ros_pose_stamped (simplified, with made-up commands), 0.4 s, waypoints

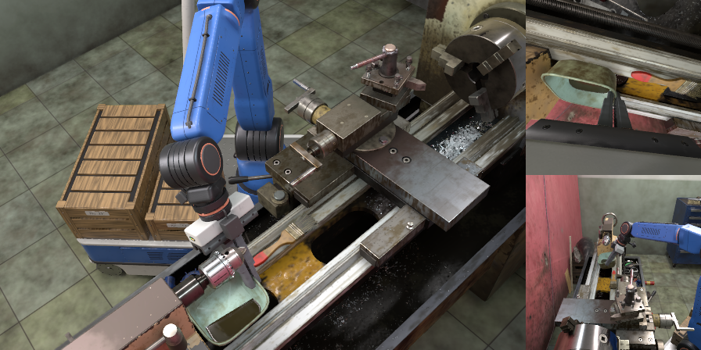R 340 -707 267, 33 -35 -88, 66 75 -5, 4. Camera 494 -1199 1187, -13 63 -76, 99 9 -9
pose: {position: {x: 0.3400, y: -0.7074, z: 0.2674}, orientation: {x: 0.335, y: 0.909, z: -0.110, w: 0.222}}
gripper: {position: 0.0038}

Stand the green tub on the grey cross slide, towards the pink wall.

pose: {position: {x: 0.3982, y: -0.6635, z: 0.3168}, orientation: {x: 0.285, y: 0.894, z: -0.134, w: 0.319}}
gripper: {position: 0.0000}
